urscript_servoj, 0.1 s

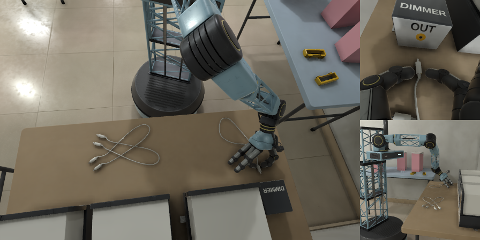R joints -22 86 45 94 39 -69 32, 629 569 11, 74 15 -66, 31 -94 14, 21, tips 0 -23 158, 30 125 157, 0 21 160, -30 125 157. Torso joints 640. Camera 859 190 883, -38 -2 -92, -22 97 7
servoj([-0.3804, 1.5052, 0.7776, 1.6365, 0.6880, -1.2037, 0.5666])
rq_move(219)
set_thumb([0.000, -0.023, 0.158])
set_index([0.030, 0.125, 0.157])
set_middle([0.000, 0.021, 0.160])
set_ring([-0.030, 0.125, 0.157])
set_torso([0.640])

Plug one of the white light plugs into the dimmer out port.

servoj([-0.3822, 1.5094, 0.7749, 1.6365, 0.6848, -1.2055, 0.5704])
set_ring([-0.030, 0.125, 0.156])
